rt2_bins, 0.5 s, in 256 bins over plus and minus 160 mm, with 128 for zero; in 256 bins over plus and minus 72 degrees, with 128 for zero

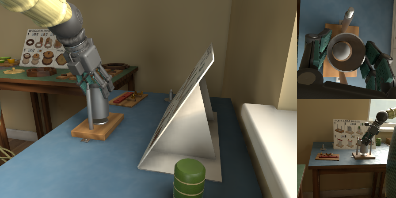R 545 31 133, 18 44 -88, 92 -39 0, 65. Base. Camera 739 -647 329, -5 95 -32, 100 5 0

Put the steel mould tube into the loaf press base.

0 129 128 111 128 128 128 130 128 128 128
